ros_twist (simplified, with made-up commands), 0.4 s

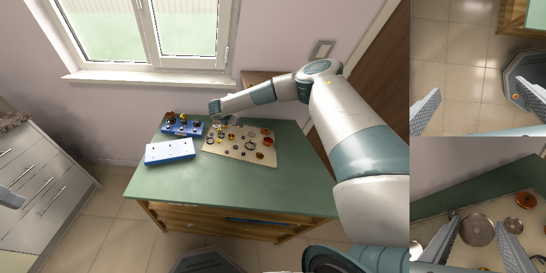R 736 -307 858, 42 -61 -67, -83 -56 0, 61. L 331 466 1026, 0 0 -100, 0 -100 0, 128. Base. Head -10 43. Camera 136 -12 1354, 71 -12 -69, -17 -99 0

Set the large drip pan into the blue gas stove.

right_twist: {linear: {x: -0.030, y: 0.165, z: 0.111}, angular: {x: 0.01, y: 0.01, z: 0.45}}
right_gripper: {position: 0.051}
left_twist: {linear: {x: 0.000, y: 0.000, z: 0.000}, angular: {x: 0.00, y: 0.00, z: 0.00}}
left_gripper: {position: 0.128}
cmd_vel: {linear: {x: 0.000, y: 0.000}, angular: {z: 0.000}}
head: {pan: 0.00, tilt: 0.00}
